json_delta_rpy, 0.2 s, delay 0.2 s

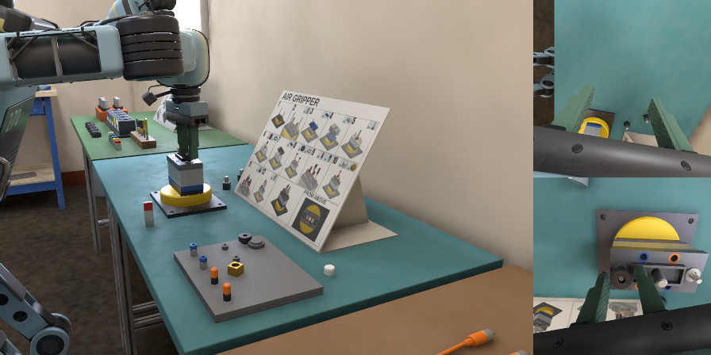R 461 -13 139, 0 0 -100, -44 90 1, 32. L 441 362 304, 0 0 -100, 99 17 0, 68. Base. Camera 359 -1083 381, 25 93 -28, 96 -27 -1

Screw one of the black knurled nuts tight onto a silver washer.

{"right": {"position": {"x": 0.1, "y": 0.2, "z": -0.3}, "rotation": {"roll": 0.0, "pitch": 0.0, "yaw": 15.7}}}
